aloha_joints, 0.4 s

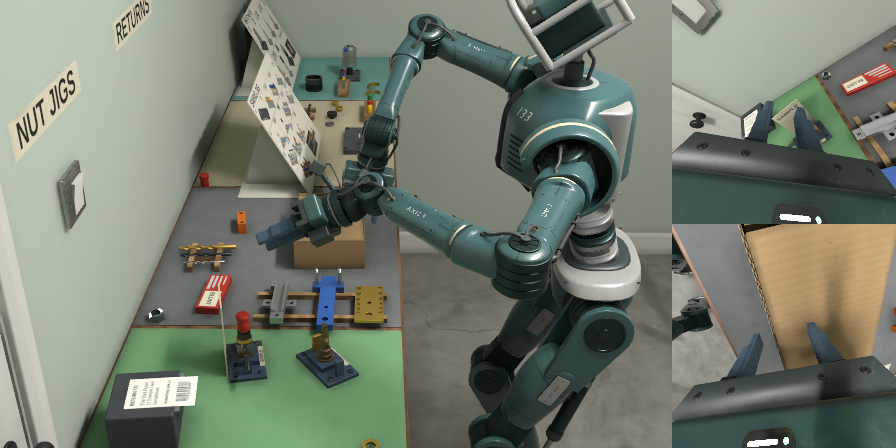R joints 110 21 -124 105 -91 57 -15, 462 -67 75, 22 3 -98, 97 13 22, 63. L joints 71 75 -68 115 32 -56 15, 576 374 243, 90 13 -42, -22 -70 -68, 30. Torso joints 417. Base. Camera 264 1689 985, 13 -88 -47, -99 -13 -2
[1.241, 1.302, -1.192, 2.014, 0.564, -0.969, 0.268, 0.28, 1.918, 0.359, -2.158, 1.832, -1.585, 0.991, -0.262, 0.57, 0.417, 0.000, 0.000, 0.000]

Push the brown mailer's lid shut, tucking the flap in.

[1.205, 1.371, -1.235, 1.783, 0.616, -0.700, -0.129, 0.28, 1.962, 0.379, -2.118, 1.840, -1.516, 1.042, -0.305, 0.57, 0.417, 0.000, 0.000, 0.000]
